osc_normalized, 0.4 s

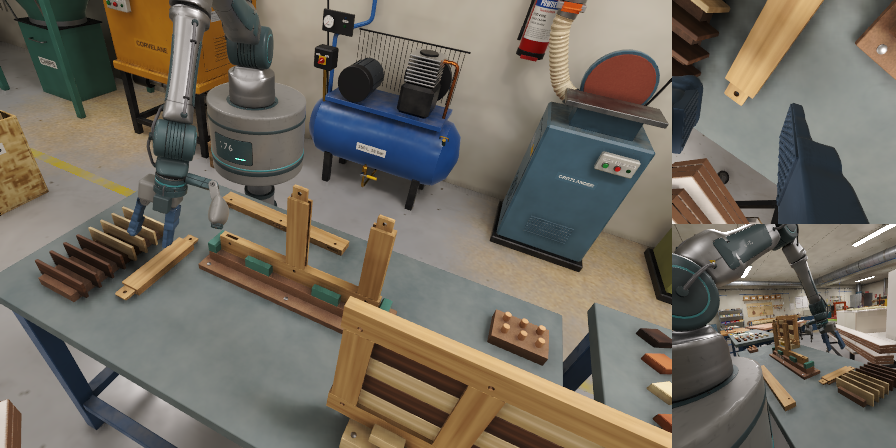R 642 144 903, 22 -12 -97, -28 94 -18, 60. Base. Camera 1137 716 1535, -74 -24 -63, -39 92 10

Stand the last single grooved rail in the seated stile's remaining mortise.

[0.083, -0.159, -0.251, 0.224, -0.071, -0.366, -0.34, 0.000, 0.000, 0.000]
